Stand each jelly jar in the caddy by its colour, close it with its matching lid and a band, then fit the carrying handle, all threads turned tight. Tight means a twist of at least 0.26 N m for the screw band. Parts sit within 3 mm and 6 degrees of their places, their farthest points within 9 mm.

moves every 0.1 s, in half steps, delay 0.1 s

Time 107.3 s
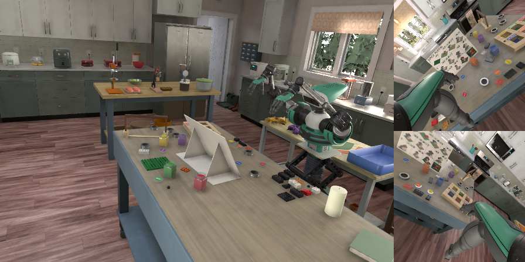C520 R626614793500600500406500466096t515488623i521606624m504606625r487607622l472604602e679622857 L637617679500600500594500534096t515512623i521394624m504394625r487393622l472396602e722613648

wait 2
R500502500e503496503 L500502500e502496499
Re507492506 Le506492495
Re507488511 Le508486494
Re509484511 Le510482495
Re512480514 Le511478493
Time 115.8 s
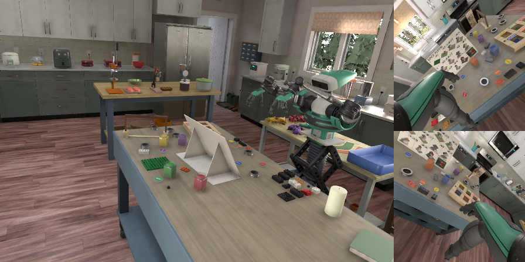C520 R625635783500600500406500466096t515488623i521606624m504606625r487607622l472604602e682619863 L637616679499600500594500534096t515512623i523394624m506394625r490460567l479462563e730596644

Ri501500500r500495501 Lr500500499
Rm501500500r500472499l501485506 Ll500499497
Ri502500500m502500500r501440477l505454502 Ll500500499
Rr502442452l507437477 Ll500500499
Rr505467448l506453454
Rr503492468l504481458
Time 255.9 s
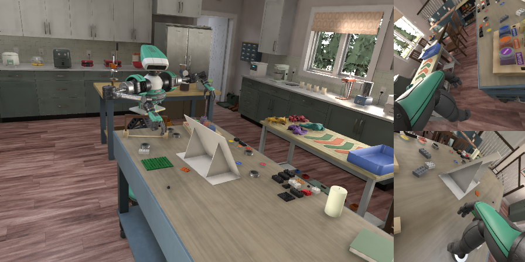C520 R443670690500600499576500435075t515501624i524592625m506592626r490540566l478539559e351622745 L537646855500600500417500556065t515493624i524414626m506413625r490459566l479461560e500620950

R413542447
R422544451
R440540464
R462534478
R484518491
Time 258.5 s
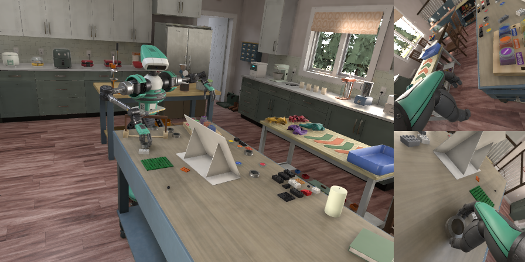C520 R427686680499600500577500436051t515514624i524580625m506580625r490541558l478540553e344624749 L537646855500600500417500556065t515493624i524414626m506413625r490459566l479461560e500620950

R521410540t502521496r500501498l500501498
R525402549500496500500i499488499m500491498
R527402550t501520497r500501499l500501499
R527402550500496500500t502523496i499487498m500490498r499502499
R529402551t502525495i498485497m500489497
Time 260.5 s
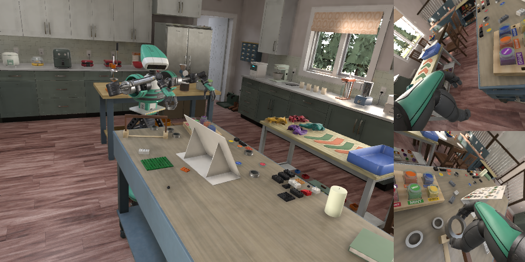C520 R461638743499600499582500443051t515514624i524580625m507580625r490543556l478542551e360615742 L537646855500600500417500556065t515493624i524414626m506413625r490459566l479461560e500620950

hold
hold
Rt502524496
B500501499
B501504497
B502509494
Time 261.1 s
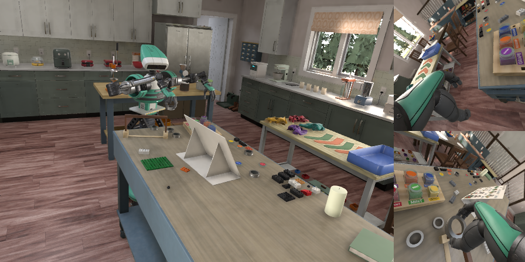C520 R461639743499600500582500443051t515514624i524580625m507580625r490543556l478542551e360615742 L537646855500600500417500556065t515493624i524414626m506413625r490459566l479461560e500620950

B503514491
B504519488
B506523485
B507528482
B508532479
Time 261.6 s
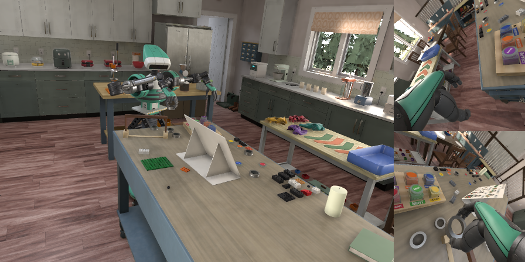C520 R463639747500600500580500440051t515514624i524580625m507580625r490543556l478542551e363615752 L543646856500600500420500560065t515493624i524414626m506413625r490459566l479461560e513620953

B509536476
B510540473
B511545470
B512549468
B513552466
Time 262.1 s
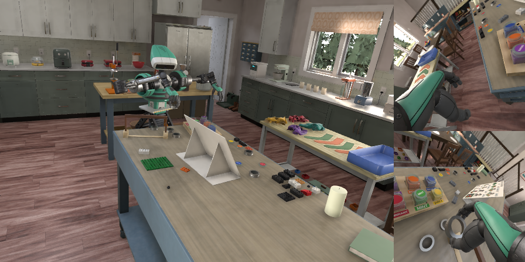C520 R467639755500600500575500434051t515514624i524580625m507580625r490543556l478542551e367615767 L556646856500600500425500566065t515493624i524414626m506413625r490459566l479461560e532620956

B514555463
B516559461
B517562459
B517564457
B517566455
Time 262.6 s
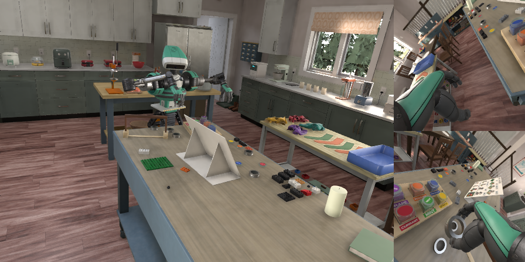C520 R477639769500600500564500423051t515514624i524580625m507580625r490543556l478542551e381615797 L580646855500600500436500576065t515493624i524414626m506413625r490459566l479461560e574620957

B518569454
B519571453
B520572452
B520573451
B520575451
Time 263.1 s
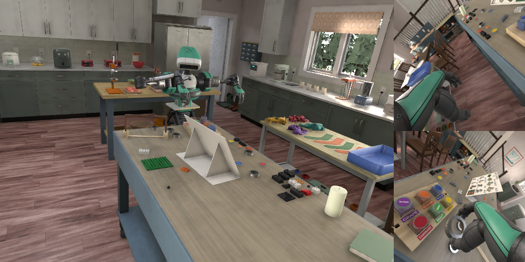C520 R488639781500600500552500415051t515514624i524580625m507580625r490543556l478542551e395615821 L603646851500600500448500585065t515493624i524414626m506413625r490459566l479461560e609620953

B520575450
B520576450
B521576449
B521576450
B521575450
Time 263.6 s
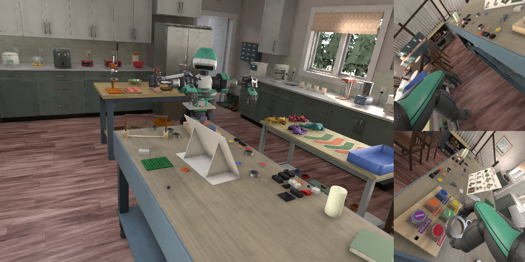C520 R504639792500600500536500407051t515514624i524580625m507580625r490543556l478542551e420615848 L630646841500600500464500593065t515493624i524414626m506413625r490459566l479461560e653620940

B520574451
B519573451
B519571452
B519570453
B518568455
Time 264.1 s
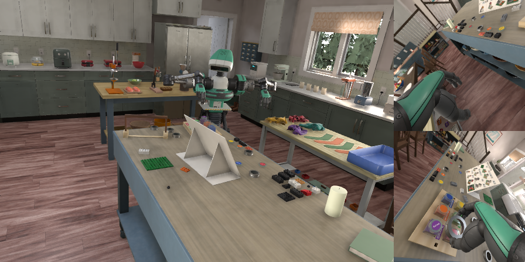C520 R521639801499600500519500402051t515514624i524580625m507580625r490543556l478542551e448615871 L654646827500600500481500598065t515493624i524414626m506413625r490459566l479461560e694620920

B517566456
B517563458
B516561460
B515557462
B514554464
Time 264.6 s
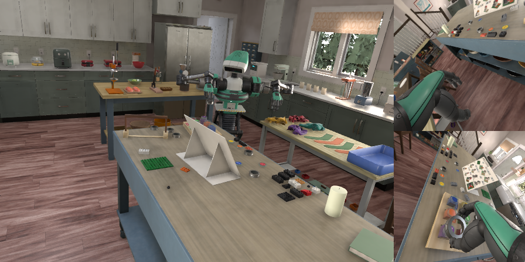C520 R538639805499600500504500400051t515514624i524580625m507580625r490543556l478542551e476615886 L672646811500600500496500600065t515493624i524414626m506413625r490459566l479461560e727620897

B513551466
B512547469
B511543471
Rt503525495i499486498 B510539474
B508535477
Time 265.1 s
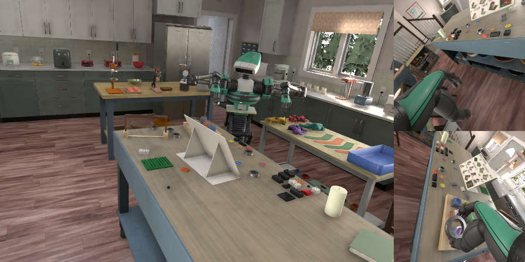C520 R551639807499600500492500400051t515514624i524580625m507580625r490543556l478542551e499615894 L685646797500600500508500600065t515493624i524414626m506413625r490459566l479461560e749620876

B507531480
B506526483
B505522485
B504517489
B503512492
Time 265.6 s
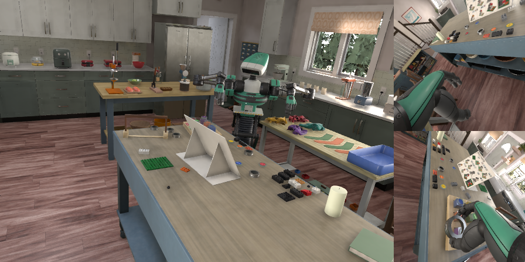C520 R558639808499600500485500401051t515514624i525580625m507580625r490543556l478542551e513615898 L692646788500600500515500599065t515493624i524414626m506413625r490459566l479461560e761620862

Rt502524496m499490498 B502507496
hold
hold
Rt502523496i498487498
hold
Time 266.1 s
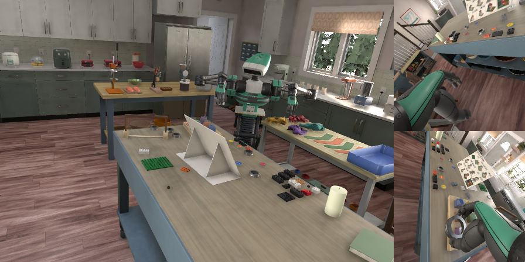C520 R560639808500600500483500401051t515514624i524580625m506579625r490543556l478542551e516615899 L693646786500600500516500599065t515493624i524414626m506413625r490459566l479461560e764620859

hold
hold
B502501499
B505502497
B510505493
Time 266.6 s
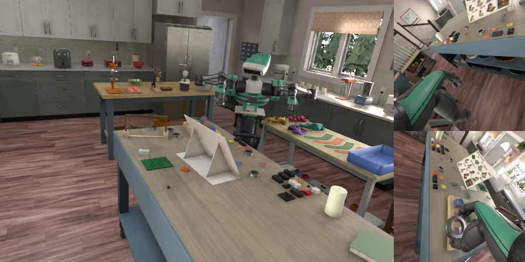C520 R560639808500600500483500401051t515514624i524580625m506579625r490543556l478542551e516615899 L693646786500600500516500599065t515493624i524414626m506413625r490459566l479461560e764620859

B515507490
B520509486
B525511484
B529513480
B533515478
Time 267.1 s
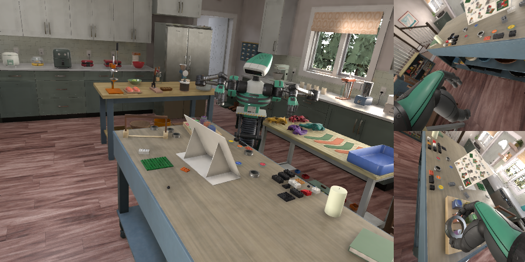C520 R558639802500600500480500402051t515514624i524580625m506579625r490543556l478542551e518615895 L690646775500600500520500598065t515493624i524414626m506413625r490459566l479461560e764620846

B537516475
Rt501524496 B540518474
B542519472
B544520471
B546520469
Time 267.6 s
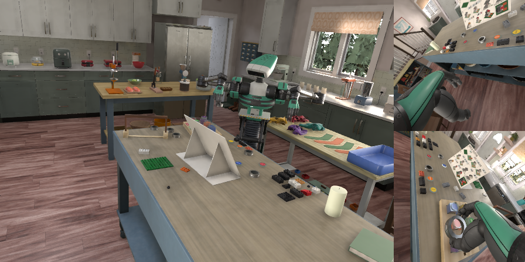C520 R554639788500600500470500405051t515514624i524580625m506579625r490543556l478542551e524615884 L683646748500600500530500595065t515493624i524414626m506413625r490459566l479461560e763620807

B548521468
B548521468
B548521468
B547521469
B547520469
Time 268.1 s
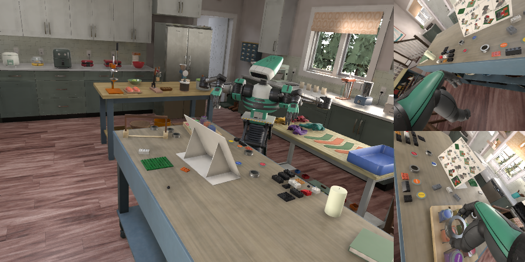C520 R548639775500600501460500408051t515514624i524580625m506579625r490543556l478542551e527615874 L672646722500600500539500592065t515493624i524414626m506413625r490459566l479461560e758620776

B545520470
B543519472
B540518474
B537516476
B533515477
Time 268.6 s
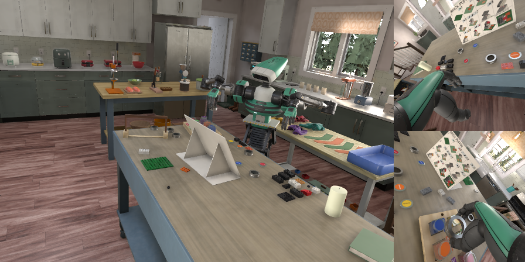C520 R540639761500600501451500413051t515514624i524580625m506579625r490543556l478542551e530615862 L658646695500600500549500587065t515493624i524414626m506413625r490459566l479461560e750620741

B529513480
B524511483
B520509487
B515507490
B511505493
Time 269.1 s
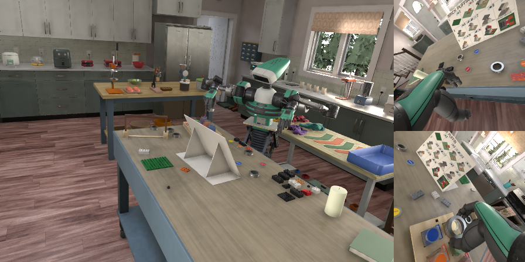C520 R535639753500600501445501416051t515514624i524580625m506579625r490543556l478542551e531615855 L648646680500600500554500584065t515493624i524414626m506413625r490459566l479461560e742620719

hold
hold
hold
hold
hold
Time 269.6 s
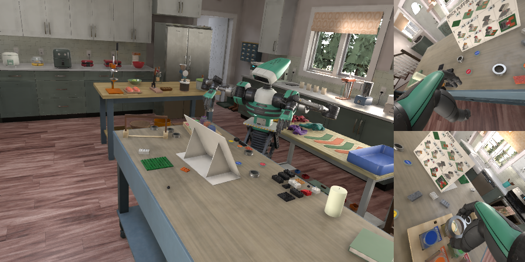C520 R534639752500600501444500417051t515514624i524580625m506579625r490543556l478542551e531615853 L646646678500600500555500583065t515493624i524414626m506413625r490459566l479461560e741620715

hold
hold
hold
hold
R493504508500484500500
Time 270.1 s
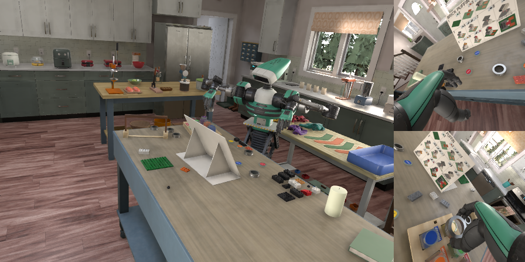C520 R534639752500600501444500417051t515514624i524580625m506579625r490543556l478542551e531615853 L646646677500600500555500583065t515493624i524414626m506413625r490459566l479461560e741620715

R486508513500470500500
R479512516500462500500
R479510516500462500500
R480510514498462499500
R482510515498462499500
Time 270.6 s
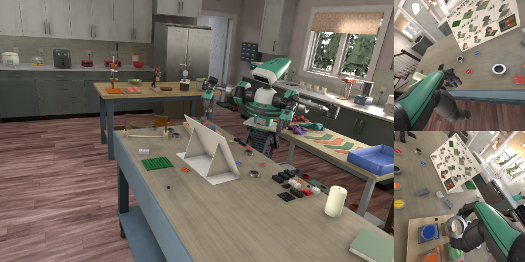C520 R530641755499600501466501406051t515514624i524580625m506579625r490543556l478542551e533618859 L646646677500600500555500583065t515493624i524414626m506413625r490459566l479461560e741620715

R482512515500460500500
R481512517500460500500
R479512516500462500500
R479510516500462500500
R482510515500462500500
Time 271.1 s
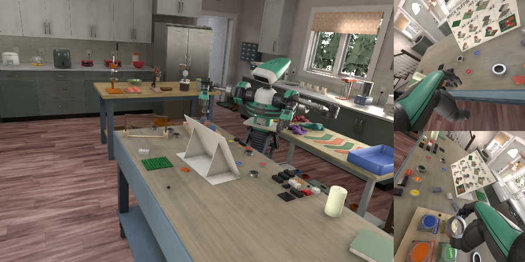C520 R525644759500600500499500400051t515514624i524580625m506579625r490543556l478542551e535619863 L646646677500600500555500583065t515493624i524414626m506413625r490459566l479461560e741620715

R482510515500460500500
R482512515500460500500
R480512514500460500500
R480512514500462500500
R480510514500462500500
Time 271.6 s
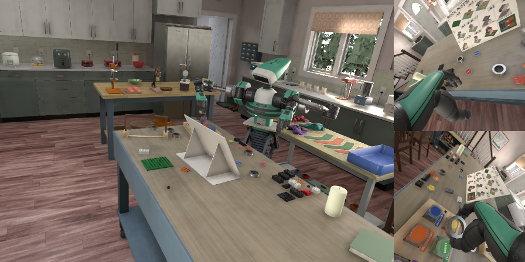C520 R520647762500600500534500406051t515514624i524580625m506579625r490543556l478542551e534620861 L646646677500600500555500583065t515493624i524414626m506413625r490459566l479461560e741620715

R482512515500462500500
R482510515499460502500
R481512517500462500500
R480512514500462500500
R480512514500462500500
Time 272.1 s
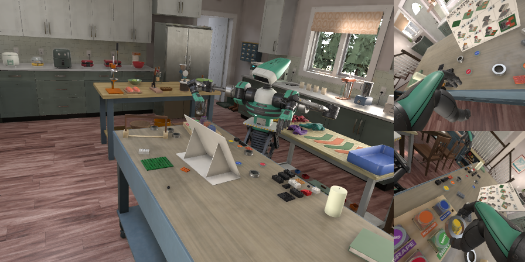C520 R515650767500600499566499425051t515514624i524580625m506579625r490543556l478542551e532620855 L646646677500600500555500583065t515493624i524414626m506413625r490459566l479461560e741620715

R482512515500460500500e491494472
R482514515502460501500e491494472
R483514513502462501500e492494470
R484518512502462501500
R485516510500462500500
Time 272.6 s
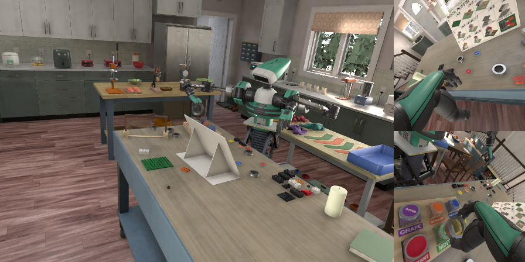C520 R510654770500600499587500451051t515514624i524580625m506579625r490543556l478542551e530619848 L646646677500600500555500583065t515493624i524414626m506413625r490459566l479461560e741620715

R488522509500462500500
R491524508500464500500t500524495
R494528506500472500500
R495530504500482500500
R498522503t502525495i499486498
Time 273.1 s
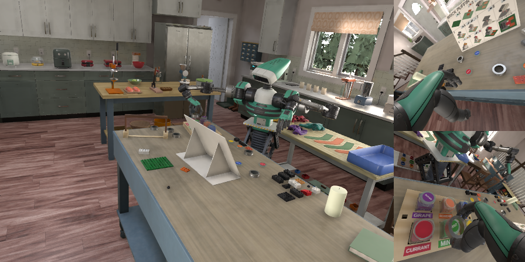C520 R508659772500600499597499478051t513514624i524580625m506580625r490543556l478542551e529620842 L646646677500600500555500583065t515493624i524414626m506413625r490459566l479461560e741620715

R499508502502496501500
hold
R500498500500500500500t503524496
R503500499
R508504493
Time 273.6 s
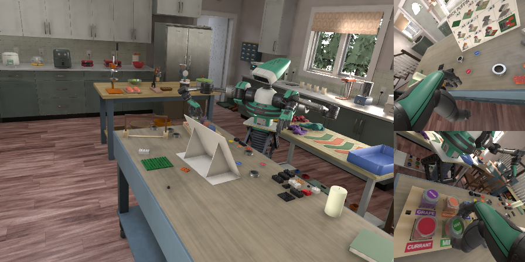C520 R507662772500600499598500482051t513514624i524580625m506580625r490543556l478542551e528621841 L646646677500600500555500583065t515493624i524414626m506413625r490459566l479461560e741620715

R515508486497500501500t503523496i499487498
R521508480
R520508481
R514504487
hold
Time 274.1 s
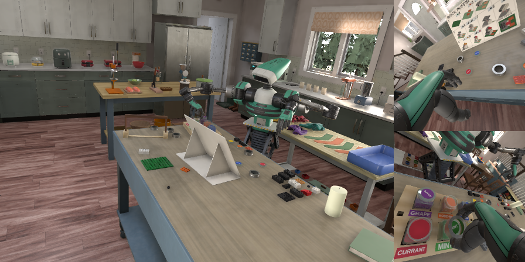C520 R511664769500600498598500482051t514514624i524580625m506580625r490543556l478542551e528621841 L646646677500600500555500583065t515493624i524414626m506413625r490459566l479461560e741620715

hold
hold
R499502502t503522496m500491498
R499506502
R499508502
R499510502t503523496i498487498m500490498
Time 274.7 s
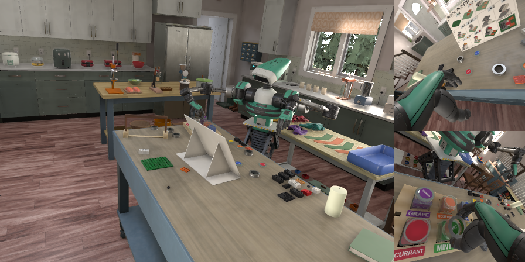C520 R512665768500600498598500482051t514514624i524580625m506580625r490543556l478542551e528621841 L646646677500600500555500583065t515493624i524414626m506413625r490459566l479461560e741620715

R500510500
R500510500
R500510500
R500510500t502524496i499486498
R500510500
